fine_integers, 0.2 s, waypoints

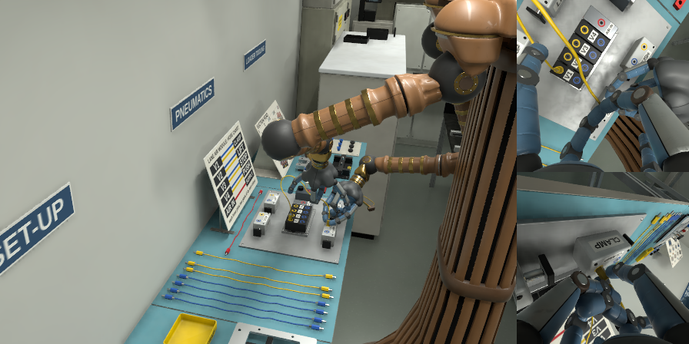R 375 -177 78, 42 67 -61, 34 51 79, 0, tips 0 22 144, 15 6 179, 0 -22 107, -14 5 179. L 426 -167 172, 0 -31 -95, -17 -94 30, 0, tips 0 7 164, 115 0 177, 0 -7 163, -116 0 177. Base. Camera 252 1447 1071, 22 -87 -44, -97 -26 2
37525,-17705,7756,7401,25190,12433,0,0,2243,14361,1457,551,17919,-3,-2175,10742,-1356,528,17867,42571,-16701,17232,28175,-2481,373,0,0,740,16387,11547,0,17702,2,-673,16341,-11586,-1,17698,0,0,0

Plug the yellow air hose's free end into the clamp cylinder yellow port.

37508,-17637,7381,7421,25187,12450,0,0,3695,11862,2812,216,17984,-3,-2464,10973,-2724,203,17939,42582,-16701,17244,28166,-2481,375,20,0,-1338,14338,11576,0,17656,-1,2355,13226,-11670,-1,17615,24,9,1
